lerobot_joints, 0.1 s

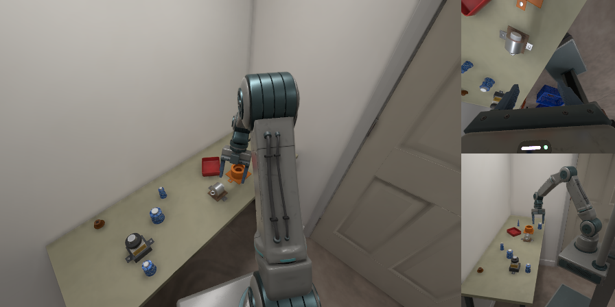R joints 10 34 -3 102 15 64 11, 503 -47 184, -26 27 -93, -55 -83 -9, 80. Torso joints 530. Base. Camera 3 124 788, 71 -23 -67, -31 -95 0
{"j1.pos": 9.6, "j2.pos": 33.7, "j3.pos": -3.2, "j4.pos": 102.0, "j5.pos": 15.3, "j6.pos": 64.1, "j7.pos": 10.9, "grip.pos": 73, "t1.pos": 529.7, "forward.pos": 0.0, "left.pos": 0.0, "turn_left.pos": 0.0}

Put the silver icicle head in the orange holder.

{"j1.pos": 10.5, "j2.pos": 39.6, "j3.pos": -3.5, "j4.pos": 95.9, "j5.pos": 19.1, "j6.pos": 67.9, "j7.pos": 15.8, "grip.pos": 73, "t1.pos": 529.7, "forward.pos": -0.1, "left.pos": 0.0, "turn_left.pos": 0.0}
